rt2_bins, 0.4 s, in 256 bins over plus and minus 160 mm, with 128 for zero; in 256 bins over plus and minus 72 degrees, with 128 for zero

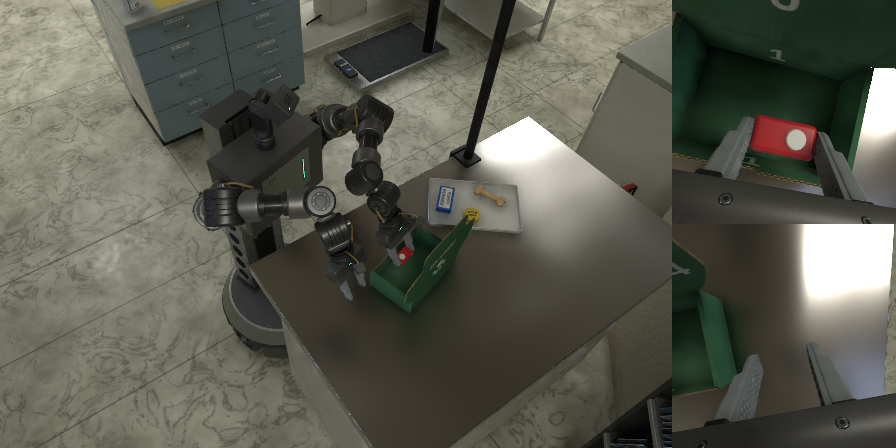R 603 -211 161, 36 1 -93, 1 -100 0, 44. L 616 -8 111, 40 2 -91, 3 -100 -1, 57. Base. Camera 1059 -792 1423, -40 45 -80, 75 66 -1

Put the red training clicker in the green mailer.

0 128 128 128 128 128 128 153 124 117 75 128 128 128 128 128 128 128
